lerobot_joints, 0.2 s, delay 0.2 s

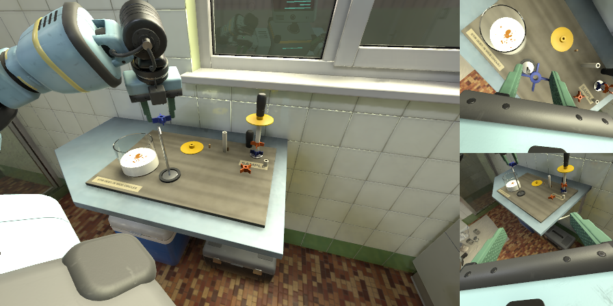R joints 89 25 -17 129 -93 85 2, 434 -57 288, 22 89 -39, 98 -21 5, 110. L joints -3 103 60 112 -97 108 92, 451 504 224, 18 37 -91, 91 -42 1, 47. Torso joints 295. Base. Camera 214 57 433, 62 54 -58, 66 -75 0
{"right_j1.pos": 89.3, "right_j2.pos": 24.7, "right_j3.pos": -17.2, "right_j4.pos": 129.2, "right_j5.pos": -93.2, "right_j6.pos": 85.3, "right_j7.pos": 1.8, "right_grip.pos": 100, "left_j1.pos": -3.0, "left_j2.pos": 103.2, "left_j3.pos": 59.7, "left_j4.pos": 111.6, "left_j5.pos": -96.7, "left_j6.pos": 107.6, "left_j7.pos": 92.0, "left_grip.pos": 43, "t1.pos": 295.2, "forward.pos": 0.0, "left.pos": 0.0, "turn_left.pos": 0.0}

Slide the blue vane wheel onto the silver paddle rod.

{"right_j1.pos": 89.3, "right_j2.pos": 24.7, "right_j3.pos": -17.2, "right_j4.pos": 129.2, "right_j5.pos": -93.2, "right_j6.pos": 85.3, "right_j7.pos": 1.8, "right_grip.pos": 100, "left_j1.pos": -3.2, "left_j2.pos": 103.4, "left_j3.pos": 59.6, "left_j4.pos": 112.4, "left_j5.pos": -95.9, "left_j6.pos": 107.8, "left_j7.pos": 93.5, "left_grip.pos": 40, "t1.pos": 295.2, "forward.pos": -0.1, "left.pos": 0.2, "turn_left.pos": 0.0}
